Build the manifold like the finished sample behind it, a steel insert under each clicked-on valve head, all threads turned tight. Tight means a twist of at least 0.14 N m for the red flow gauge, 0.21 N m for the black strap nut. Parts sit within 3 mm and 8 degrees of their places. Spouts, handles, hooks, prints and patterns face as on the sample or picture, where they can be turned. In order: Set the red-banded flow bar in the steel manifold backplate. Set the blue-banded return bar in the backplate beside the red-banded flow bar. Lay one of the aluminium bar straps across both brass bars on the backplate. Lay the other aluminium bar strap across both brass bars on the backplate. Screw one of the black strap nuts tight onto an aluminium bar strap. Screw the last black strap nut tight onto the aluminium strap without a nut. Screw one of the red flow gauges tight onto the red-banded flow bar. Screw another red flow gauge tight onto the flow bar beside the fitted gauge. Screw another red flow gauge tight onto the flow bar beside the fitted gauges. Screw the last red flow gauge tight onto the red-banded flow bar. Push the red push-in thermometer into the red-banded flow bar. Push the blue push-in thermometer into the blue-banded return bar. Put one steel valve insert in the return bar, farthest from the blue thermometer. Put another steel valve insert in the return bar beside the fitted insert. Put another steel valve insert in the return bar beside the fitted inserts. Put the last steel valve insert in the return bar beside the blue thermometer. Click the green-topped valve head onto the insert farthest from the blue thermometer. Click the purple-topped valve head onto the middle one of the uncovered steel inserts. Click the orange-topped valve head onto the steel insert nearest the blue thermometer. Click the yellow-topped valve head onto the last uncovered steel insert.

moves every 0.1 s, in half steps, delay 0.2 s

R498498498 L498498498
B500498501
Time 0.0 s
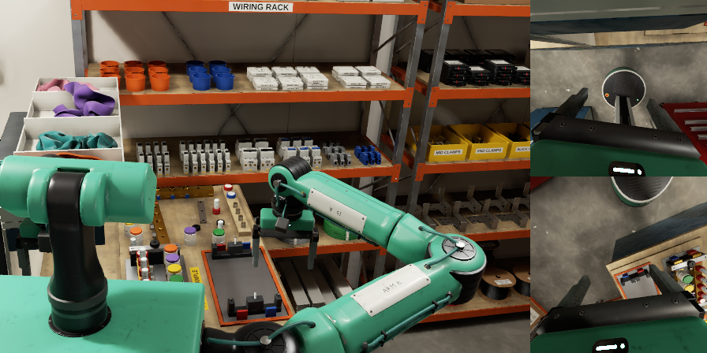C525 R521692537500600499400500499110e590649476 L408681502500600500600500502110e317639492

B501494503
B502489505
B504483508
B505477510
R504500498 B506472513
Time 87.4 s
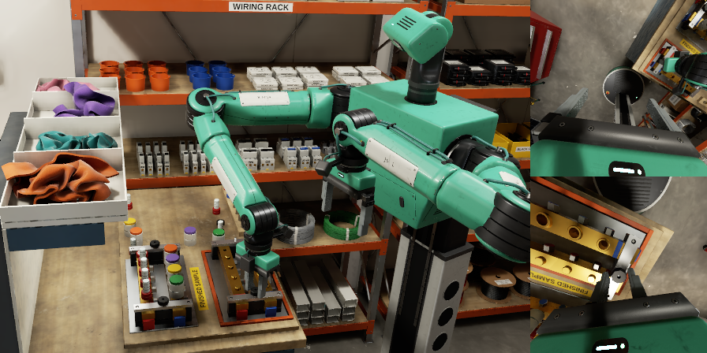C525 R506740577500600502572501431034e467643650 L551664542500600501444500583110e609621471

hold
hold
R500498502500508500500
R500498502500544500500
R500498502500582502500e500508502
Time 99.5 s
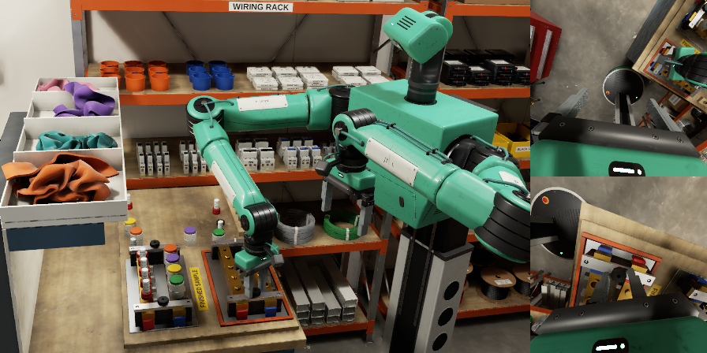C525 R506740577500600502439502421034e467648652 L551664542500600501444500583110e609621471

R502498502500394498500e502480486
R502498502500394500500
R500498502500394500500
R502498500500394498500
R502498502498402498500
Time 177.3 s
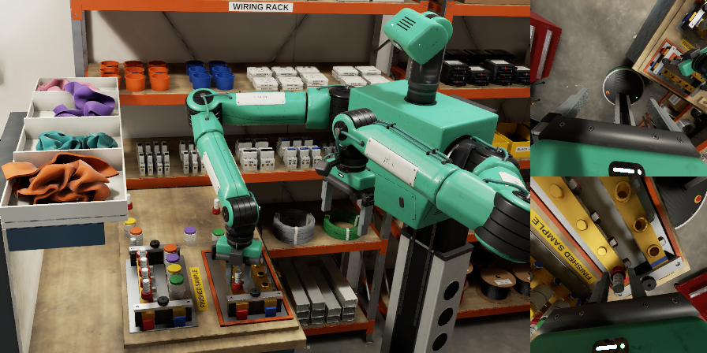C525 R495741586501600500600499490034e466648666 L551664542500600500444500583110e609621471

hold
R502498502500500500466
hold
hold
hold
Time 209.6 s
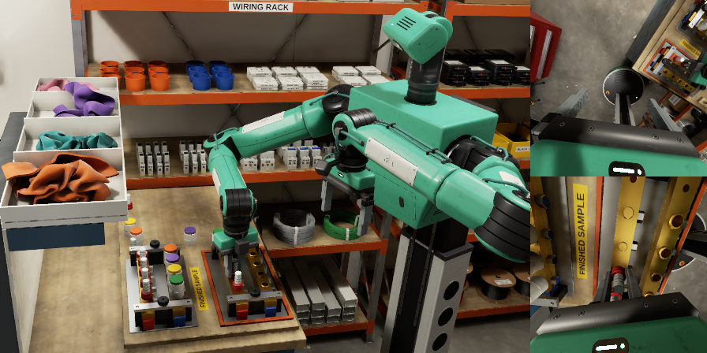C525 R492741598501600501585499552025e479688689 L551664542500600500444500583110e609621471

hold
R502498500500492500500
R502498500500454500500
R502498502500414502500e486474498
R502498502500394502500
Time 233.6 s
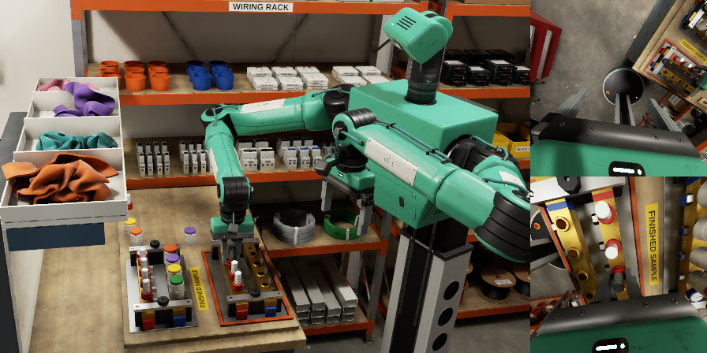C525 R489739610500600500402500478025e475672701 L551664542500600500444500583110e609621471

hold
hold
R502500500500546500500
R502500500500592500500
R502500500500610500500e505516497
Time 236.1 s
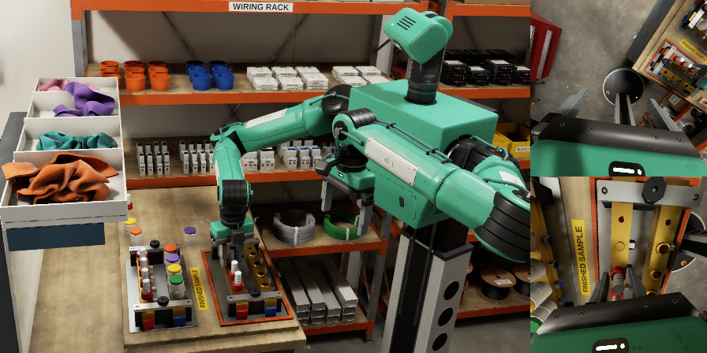C525 R489741611501600501589499545034e483688702 L551664542500600500444500583110e609621471

R502498500500454502500
R502498500500414500500
R502498500500392500500
R500498500500388500500e484472496
R502498500500390502500
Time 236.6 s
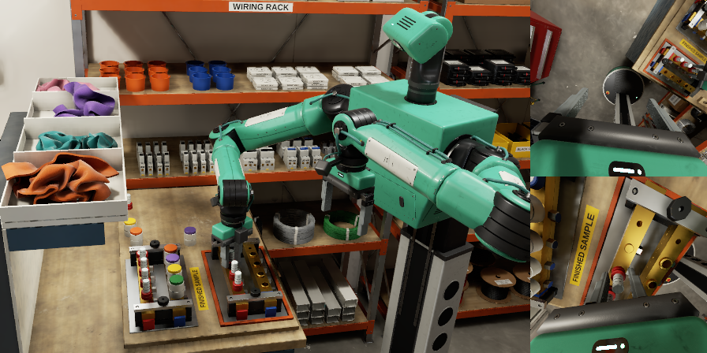C525 R489740610500600500554500584034e481685703 L551664542500600500444500583110e609621471

R502498500500390502500
R502498500500390500500
R502498500500390500500
R502498500500388502500
R502498500500388502500e489476492
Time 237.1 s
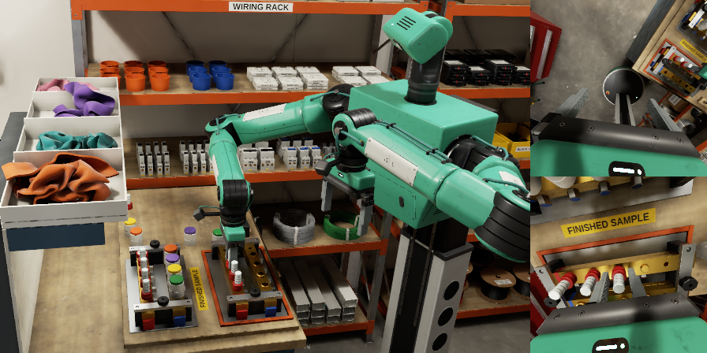C525 R489741610500600500457500590034e478679702 L551664542500600500444500583110e609621471

R504498501502390500500
R502496500502388500500
R502498500500388500500
R502498500500390500500
R502498502500390500500
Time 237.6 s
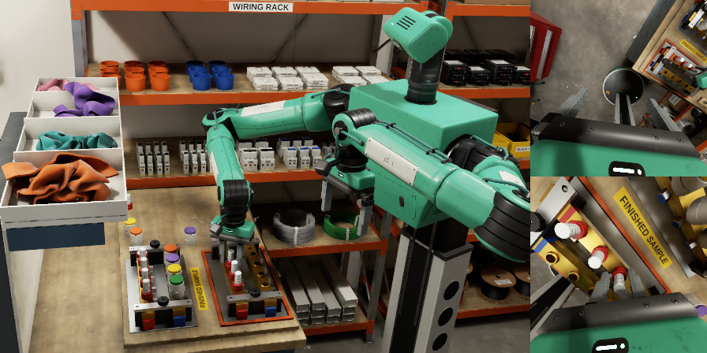C525 R489740610500600501400500508034e476674701 L551664542500600500444500583110e609621471

R502498500500390500500e491478495
R502498500500388500500
R504498501500388500500
R504498503500388500500
R502498502500390502500
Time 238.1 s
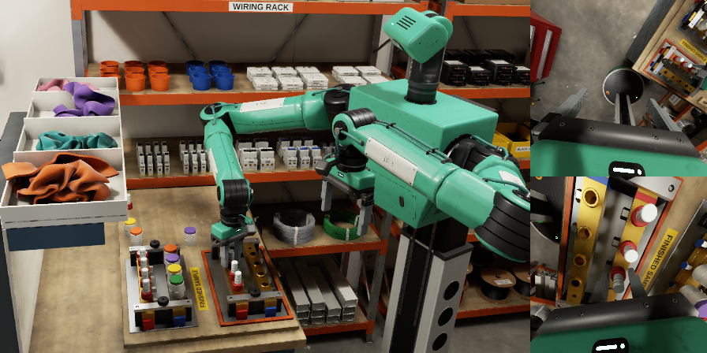C525 R490740610500600501441501419034e474669700 L551664542500600500444500583110e609621471

R502498502500390502500
R502498500500388500500e491478491
R502498500502390500500
R502498500502390500500
R502498500500390500500
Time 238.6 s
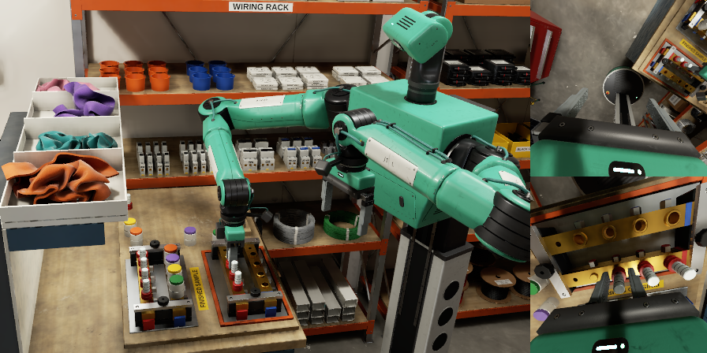C525 R489740610500600501539501408034e472664699 L551664542500600500444500583110e609621471

R502498500500388500500
R502498502500388502500
R502498500500396502500e494480489
R502498500500434500500
hold
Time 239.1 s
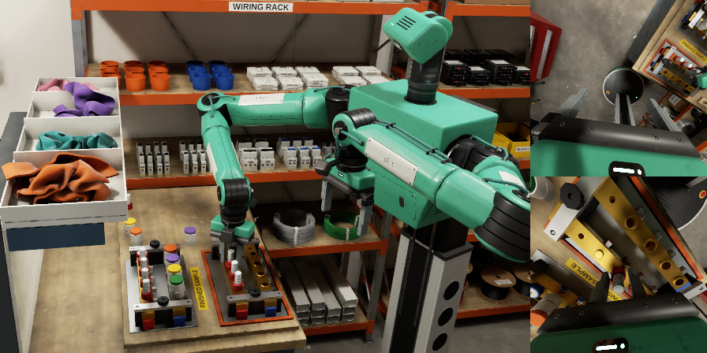C525 R489740610500600500599500483034e471660698 L551664542500600500444500583110e609621471

R502498500500496500500
R502498500500500500466
hold
hold
hold
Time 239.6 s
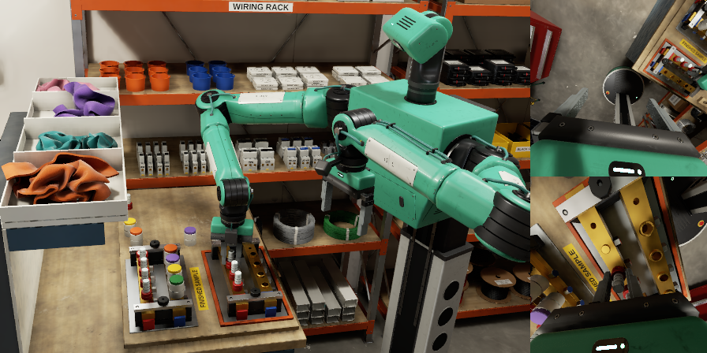C525 R489740610500600500600500494025e471659697 L551664542500600500444500583110e609621471

R504498501500508500500
R504498501500546500500
R504498501500586500500
R504498501500606500500
R504498501500612500500
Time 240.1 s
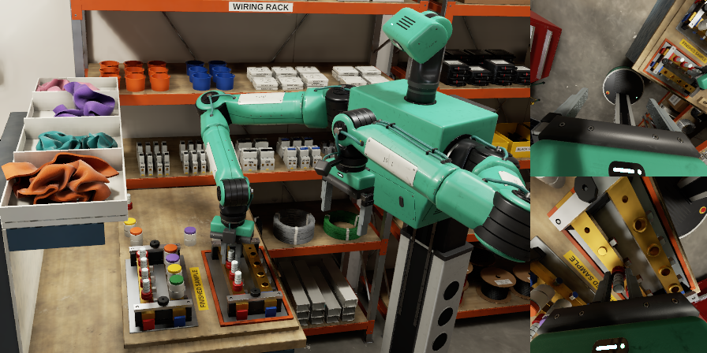C525 R489740610500600500593500463025e471660698 L551664542500600500444500583110e609621471

R504498501500612500500
R504498501500610500500e502512500
R504498501498612500500
R504498501498612500500
R504498501498612498500
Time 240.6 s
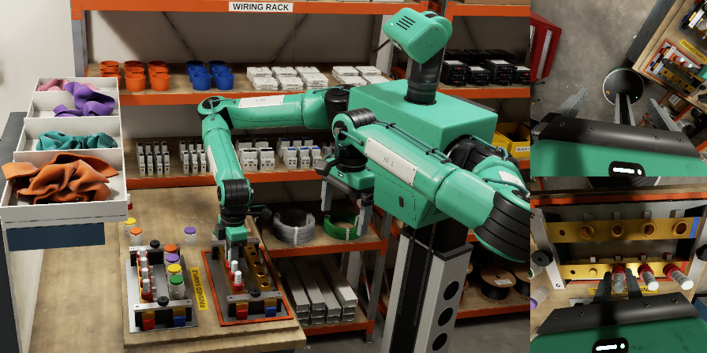C525 R489740610500600501517501401025e473665699 L551664542500600500444500583110e609621471

R504498501498612500500
R504498501498612500500
R504498501498610500500e506514503
R504498501498612500500
R504498501498610500500
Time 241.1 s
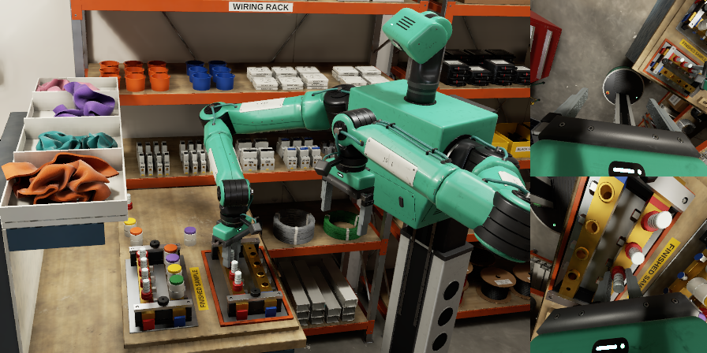C525 R489740610500600501423501436025e474670700 L551664542500600500444500583110e609621471

R504498501498612500500
R504498501498612500500
R504498501498612500500e506516501
R504498501498610500500
R504498501500610500500
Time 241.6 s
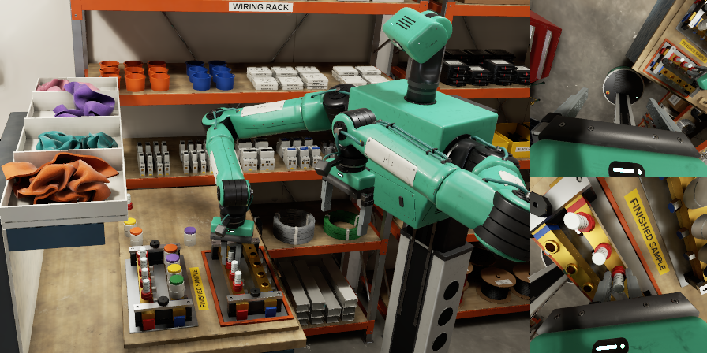C525 R489740610500600501405500532025e476675701 L551664542500600500444500583110e609621471

R502498500500612500500
R502498500498612500500
R502498500498610500500e508518499
R502498500498610500500
R502498500498612500500
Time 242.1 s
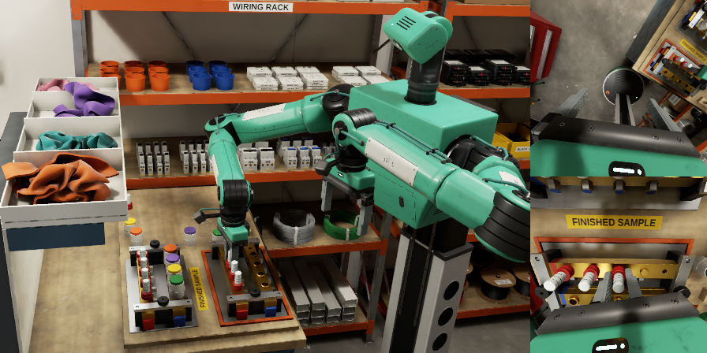C525 R489740610500600501478499598025e479680702 L551664542500600500444500583110e609621471

R502498500498612500500
R502498500498610500500e510520500
R502498500498610500500
R502498500498604500500
R502498500498568500500
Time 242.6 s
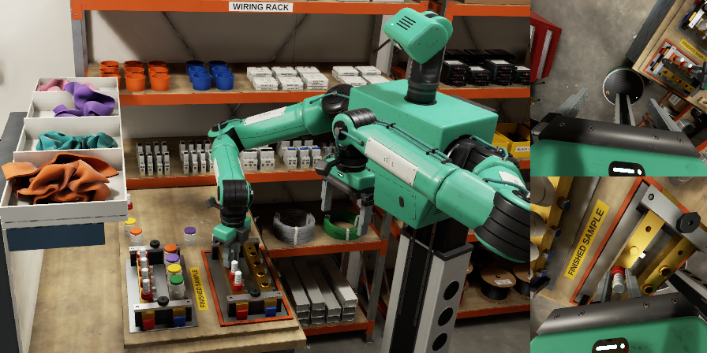C525 R489741610500600501572499569025e482686702 L551664542500600500444500583110e609621471

hold
hold
hold
R502498500500500502510
R502498500500500502509
hold
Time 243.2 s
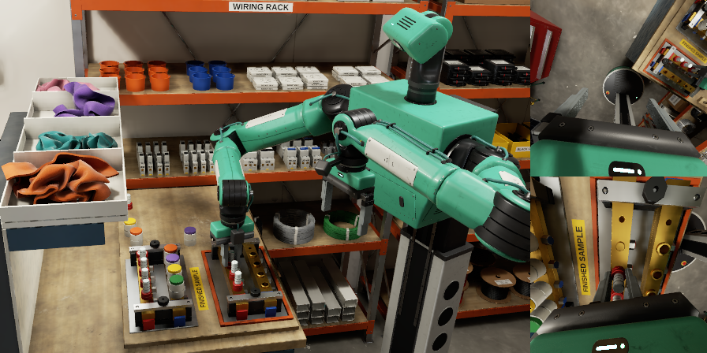C525 R489741610500600501589499545025e483688702 L551664542500600500444500583110e609621471

R502498500498500500500
R502498500498476500500
R502498500500432500500
R502498500502400500500
R504498501500390500500e484472496
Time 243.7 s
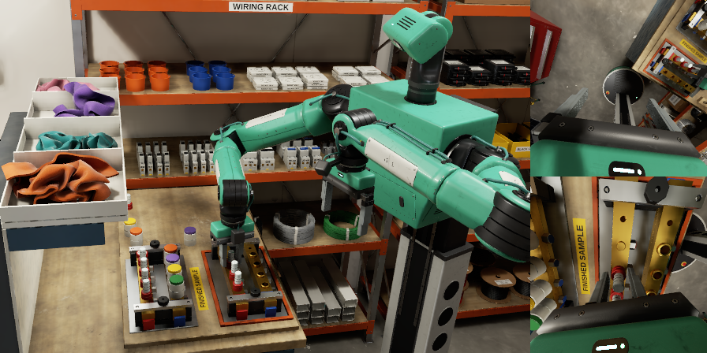C525 R489740610500600500583500556034e482687703 L551664542500600500444500583110e609621471

R502498500500388500500
R502498502500388502500
R502498502500390502500
R502498500500390500500
R502498500500388500500
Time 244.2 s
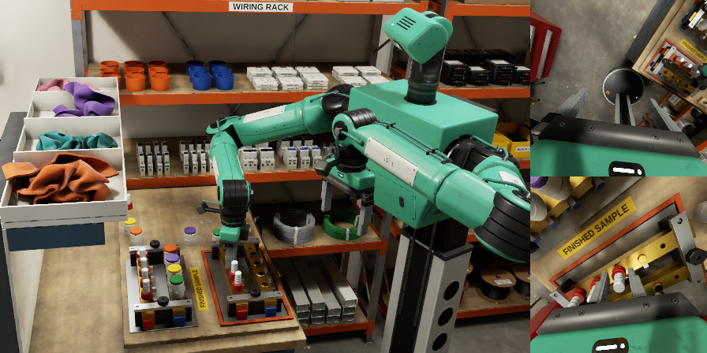C525 R489741610500600501496499600034e479680702 L551664542500600500444500583110e609621471

R502500500500388500500e489476494
R502498500500390502500
R502498500500390502500
R504498501500390500500
R502498500500390500500
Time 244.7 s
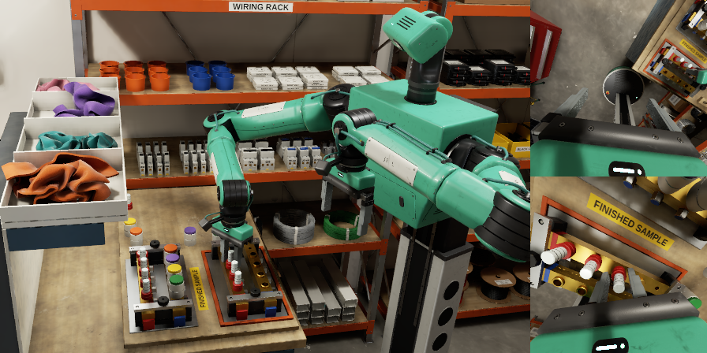C525 R489741610500600500412500548034e477675701 L551664542500600500444500583110e609621471

R502498502500388500500
R502498502502390500500e489478492
R502498500500390502500
R502498500500390500500
R502498500500388500500
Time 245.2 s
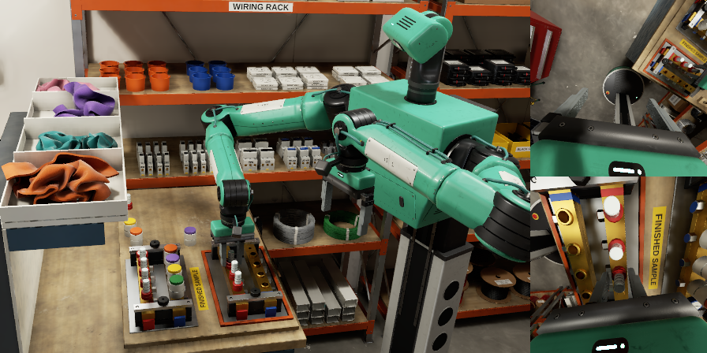C525 R489741610500600501413500450034e474670700 L551664542500600500444500583110e609622471

R502498500500390500500
R502498502502390502500e491478491
R502498500500388502500
R502498500500390500500
R502498500502388500500
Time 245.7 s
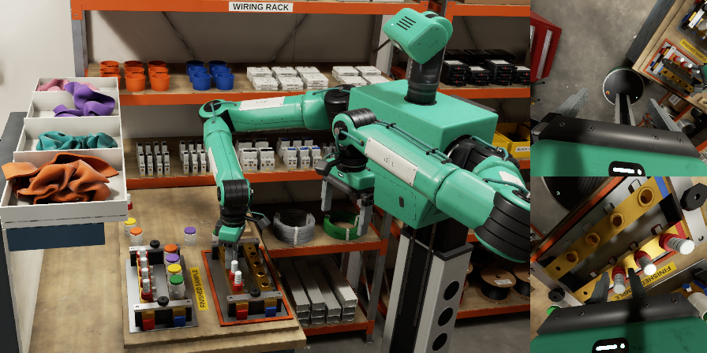C525 R489740610499600500498500400034e473665699 L551664542500600500444500583110e609621471

R502498500502390500500
R502498500500390500500
R502498500500390500500
R502498500500388500500e493480491
R504500501500414500500
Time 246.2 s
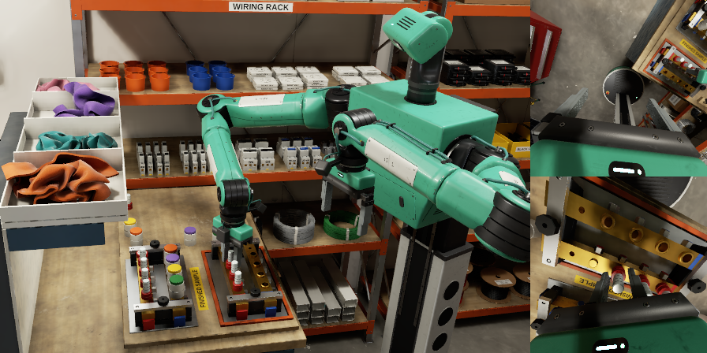C525 R489741610500600500585500447034e472661698 L551664542500600500444500583110e609621471

R502498500500456502500
hold
R502498502500500500500
R502498502500502500466
R502498500
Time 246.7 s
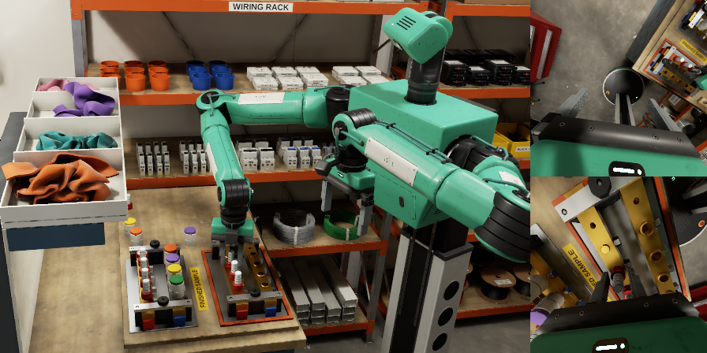C525 R489741610500600500600500495034e471659697 L551664542500600500444500583110e609621471

hold
R504498501500500500500
R504498501500524500500
R504498501500568500500
R504498501500600500500
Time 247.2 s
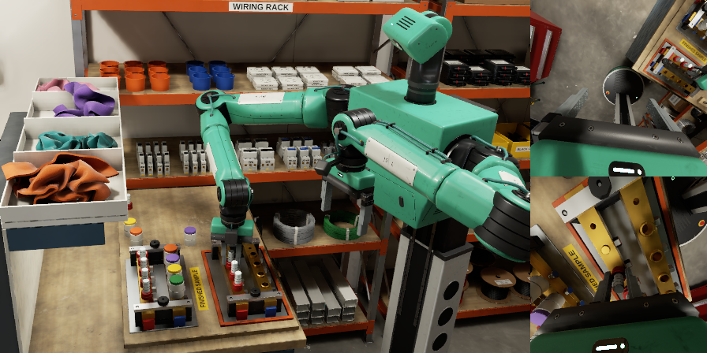C525 R489741610500600500600500492025e471659697 L551664542500600500444500583110e609621471

R502498500500610500500e502512500
R502498500498612500500
R502498500498610500500
R502498500498612498500
R502498500498612500500
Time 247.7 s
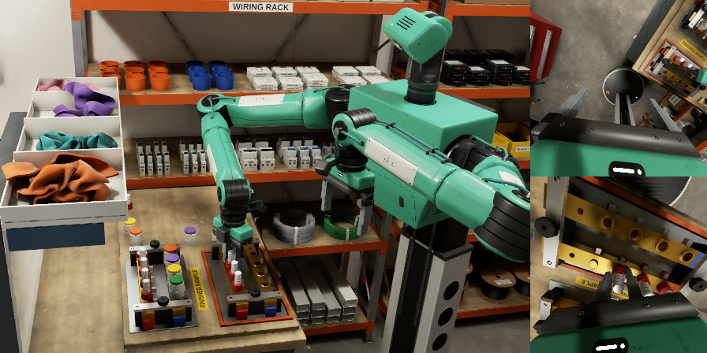C525 R489741610500600501563501422025e472662698 L551664542500600500444500583110e609621471

R502498500498610500500
R502498500498610500500e504512501
R502498500498612500500
R502498500498612500500
R502498500498610500500
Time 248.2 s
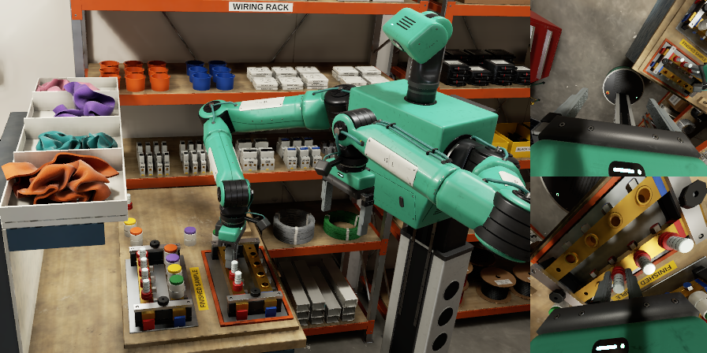C525 R489741610500600501456501410025e474668699 L551664542500600500444500583110e609621471

R502498500498612500500
R502498500498612500500
R502498500498612502500e506514503
R504498501498612502500
R504498501500610500500
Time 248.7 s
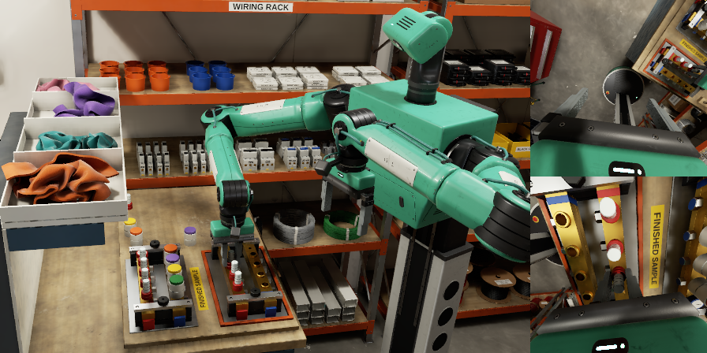C525 R489741610500600501400500492025e476673701 L551664542500600500444500583110e609621471

R504498501500610500500
R504498501500610500500
R504498501500612500500e506518501
R504498501498612500500
R504498501498610500500
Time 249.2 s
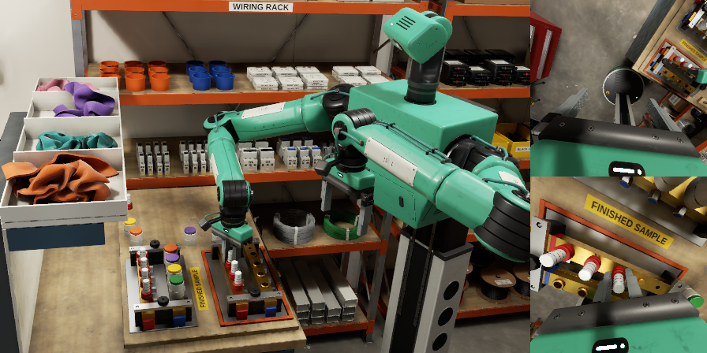C525 R489741610500600501441499581025e478678702 L551664542500600500444500583110e609621471

R504498501500610500500
R504498501498610500500
R504498501498610500500e508516499
R504498499498610500500
R504498499498612500500
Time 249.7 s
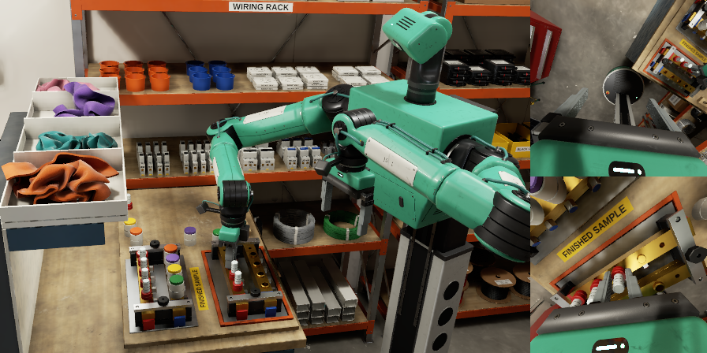C525 R489741611500600501539499592025e481684702 L551664542500600500444500583110e609621471

R504498499498586500500
R504498499498544500500
hold
hold
R502498498498498500510
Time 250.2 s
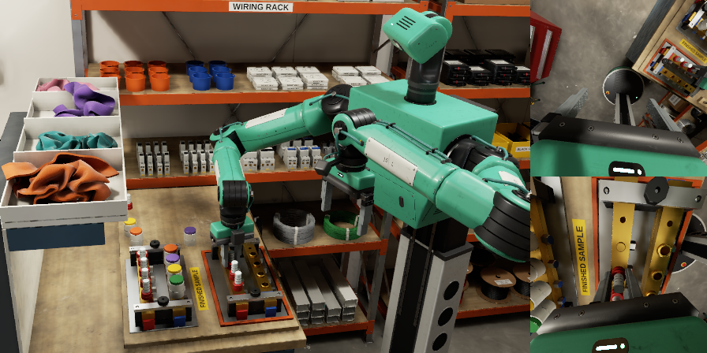C525 R489741611500600501589499545025e483688702 L551664542500600500444500583110e609621471

R502498498498498500509
hold
hold
R502498502500492500500
R502498502500456500500
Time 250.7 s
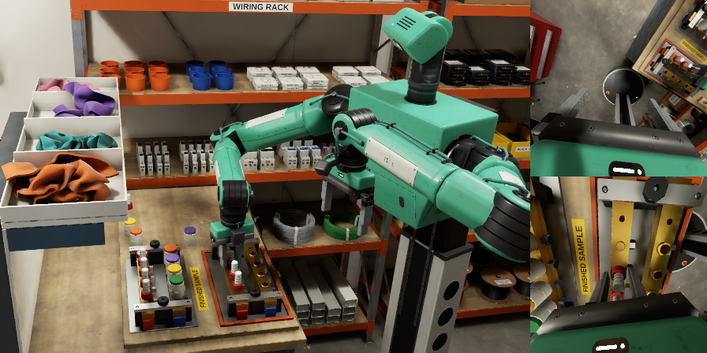C525 R489741610500600501589500545034e483688702 L551664542500600500444500583110e609621471

R504498501500416502500
R504498501500396502500
R502498500500392500500e485472494
R502498500500390500500
R500498500500390502500
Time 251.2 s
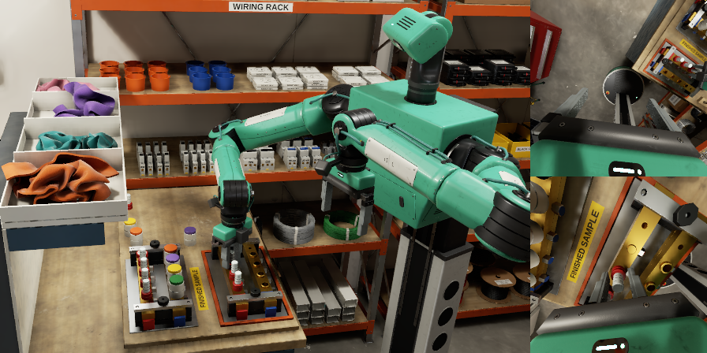C525 R490741610500600500547500588034e480683702 L551664542500600500444500583110e609621471

R502498502500390502500
R502498502502392500500
R504498501502392500500
R502498498500390500500
R502498500500392500500e489476494
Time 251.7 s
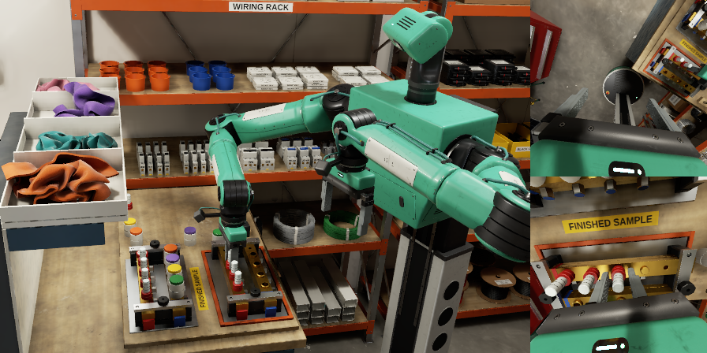C525 R489741611500600501450499587034e478678702 L551664542500600500444500583110e609621471

R502498502500390500500
R502498502500390500500
R502498500500392500500
R502498500500392502500
R502498500500392500500
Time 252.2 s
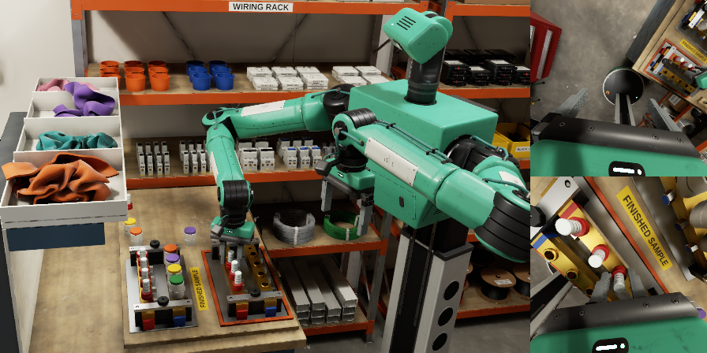C525 R489741611500600501400500504034e476673701 L551664542500600500444500583110e609621471

R502498500500390500500e491478493
R502498502500392500500
R502498500500390500500
R502498500500392500500
R502498500500392500500
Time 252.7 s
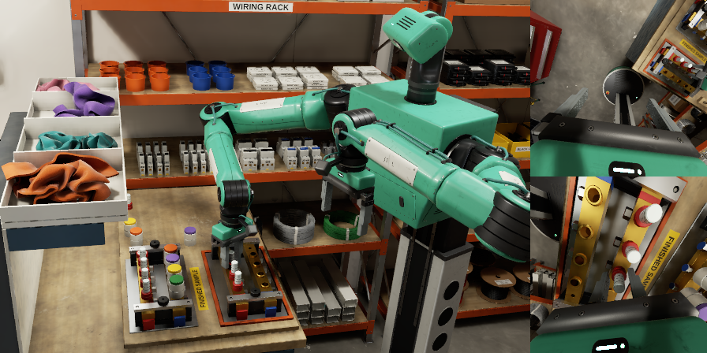C525 R489741610500600500435500424034e474669700 L551664542500600500444500583110e609621471

R502498502500392502500
R502498500500390502500e492478489
R502498500502392500500
R502498500502390500500
R502500500500398500500
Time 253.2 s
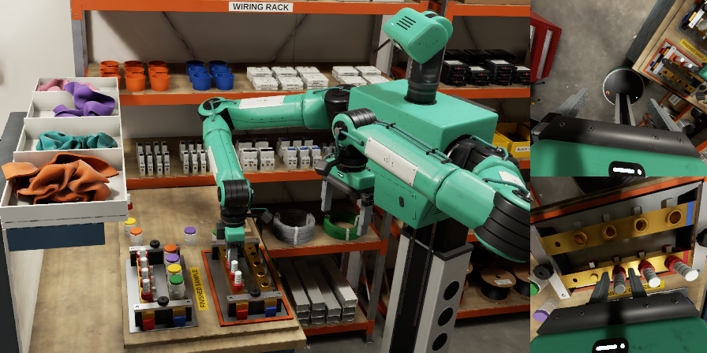C525 R489741610500600500539500408034e472663698 L551664542500600500444500583110e609621471

R502498500500436500500
R502498502500476500500
hold
R502498500500500500466
hold
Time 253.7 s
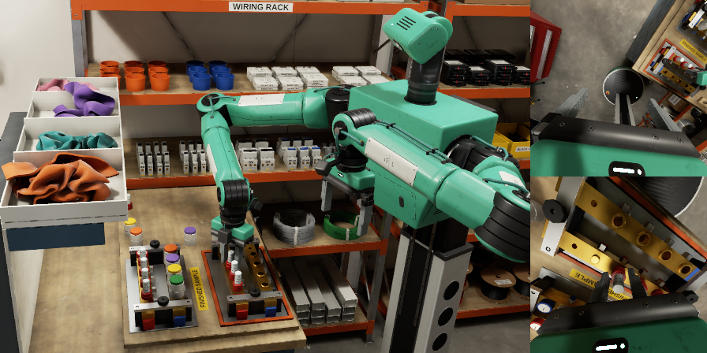C525 R489741611500600500584500445034e472661698 L551664542500600500444500583110e609621471

hold
hold
R502498500500508500500
R502498500500544500500
R502498500500584500500
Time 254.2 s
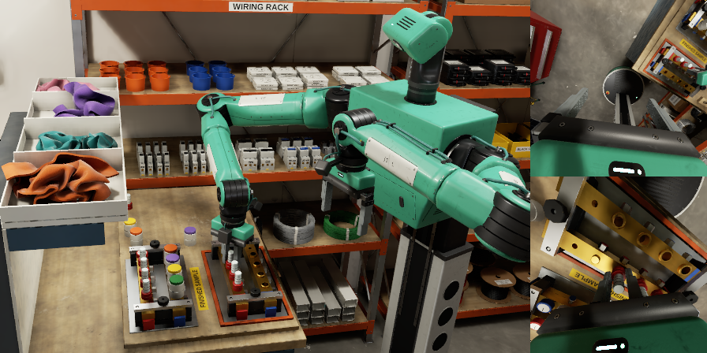C525 R489741611500600501583500445025e472661698 L551664542500600500444500583110e609621471

R502498500500604500500
R502498500500608500500e504514503
R502498500500610500500
R502498500500608500500
R502498500498606500500
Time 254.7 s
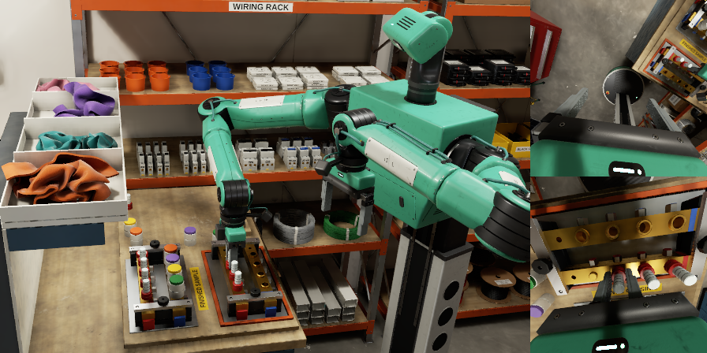C525 R490741610500600501517501401025e473665699 L551664542500600500444500583110e609621471

R502498502498608500500e506514503
R502498502500608500500
R502498502500610500500
R502498502498608500500
R502498502498608500500
